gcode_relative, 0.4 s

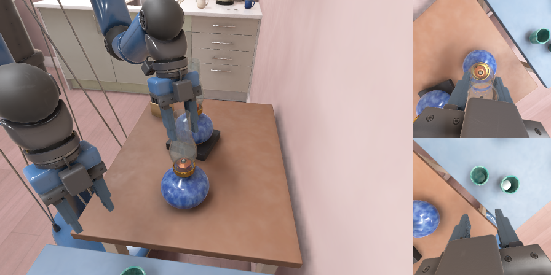R 332 -380 183, 18 -12 -98, -54 -84 0, 48. L 450 -181 235, 17 -19 -97, -73 -68 0, 43. Base. Camera 562 -578 552, -11 77 -63, 99 16 2

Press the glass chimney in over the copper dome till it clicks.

T2 G91 G1 X0.0 Y0.0 Z0.0 A0.0 B0.0 C0.0 S66.2
